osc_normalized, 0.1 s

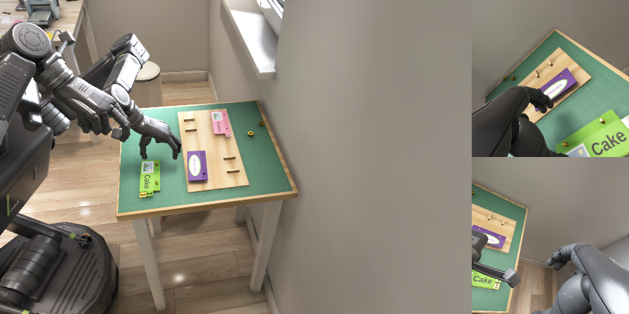R 435 32 1063, 0 0 -100, 100 0 0, 74, tips 15 2 124, 23 92 126, 7 91 125, -10 41 66, -21 39 60. L 484 195 845, -2 2 -100, -95 -32 1, 75, tips 15 -2 125, 24 -91 125, 6 -92 125, -10 -40 64, -21 -39 58. Base. Camera 796 -489 1563, -8 71 -70, 98 17 6

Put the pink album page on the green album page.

[0.000, 0.000, 0.000, 0.000, 0.000, 0.000, -0.55, 0.000, 0.000, 0.000, 0.000, 0.000, 0.000, 0.000, 0.000, 0.000, 0.000, 0.000, 0.000, 0.000, 0.000, 0.000, 0.066, 0.117, 0.008, -0.005, -0.006, 0.000, -0.56, 0.000, 0.000, 0.000, 0.000, 0.000, 0.000, 0.000, 0.000, 0.000, 0.001, 0.001, 0.007, -0.001, 0.000, 0.006, 0.000, 0.000, 0.000]
